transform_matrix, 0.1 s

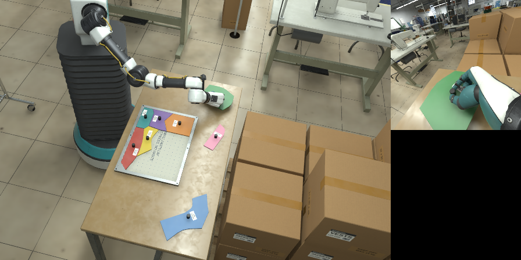R 648 -398 48, 23 70 -68, 95 -31 0, 3, tips 14 33 124, 16 59 126, 7 44 69, -9 40 62, -20 38 54. Base. Camera 236 -1763 1517, 14 60 -78, 99 -13 8
matrix: 0.212 0.950 0.228 0.648 0.644 -0.311 0.699 -0.398 0.735 -0.001 -0.678 0.048; gripper: 0.003; thumb: 0.014 0.033 0.124; index: 0.016 0.059 0.126; middle: 0.007 0.044 0.069; ring: -0.009 0.040 0.062; little: -0.020 0.038 0.054
base: 0.000 0.000 0.000

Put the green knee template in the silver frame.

matrix: 0.267 0.916 0.298 0.638 0.617 -0.401 0.678 -0.408 0.740 0.003 -0.672 0.072; gripper: 0.000; thumb: 0.016 0.043 0.122; index: 0.017 0.050 0.123; little: -0.019 0.038 0.054
